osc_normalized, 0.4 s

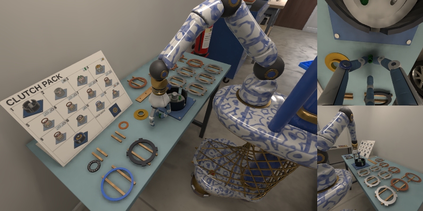R 391 345 25, 0 0 -100, -91 41 0, 39, tips 0 -13 147, 11 7 146, -48 28 146. Base. Camera 82 780 604, 42 -59 -69, -81 -58 0

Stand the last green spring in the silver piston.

[-0.021, -0.073, 0.356, -0.003, 0.005, 0.160, 0.66, 0.000, 0.000, 0.000, 0.000, 0.000, 0.000, 0.000, 0.000, 0.000, 0.000, 0.000, 0.000]
